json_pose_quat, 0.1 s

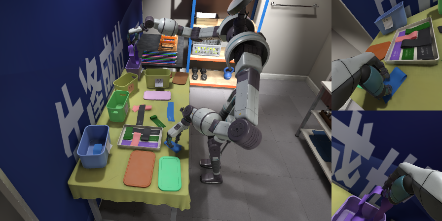R 856 -523 348, 25 0 -97, 97 3 25, 0, tips 24 54 151, 31 71 155, 7 64 153. L 397 371 34, -1 1 -100, -77 -64 0, 22, tips 22 -37 153, 30 -79 154, 6 -79 155. Base. Camera 384 1386 1125, 6 -78 -63, -100 -9 2
{"right": {"position": [0.856, -0.523, 0.348], "rotation": [0.091, 0.690, 0.713, 0.085], "gripper": 0.000, "thumb": [0.024, 0.054, 0.151], "index": [0.031, 0.071, 0.155], "middle": [0.007, 0.064, 0.153]}, "left": {"position": [0.397, 0.371, 0.034], "rotation": [0.003, -0.905, 0.424, 0.005], "gripper": 0.022, "thumb": [0.022, -0.037, 0.153], "index": [0.030, -0.079, 0.154], "middle": [0.006, -0.079, 0.155]}, "base": [0.000, 0.000, 0.000]}

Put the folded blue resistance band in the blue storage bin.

{"right": {"position": [0.854, -0.524, 0.290], "rotation": [0.078, 0.692, 0.714, 0.072], "thumb": [0.029, 0.095, 0.126], "index": [0.028, 0.035, 0.136], "middle": [0.007, 0.051, 0.145]}, "left": {"position": [0.397, 0.370, 0.021], "rotation": [0.003, -0.905, 0.424, 0.004], "thumb": [0.021, -0.037, 0.153], "middle": [0.005, -0.078, 0.155]}}
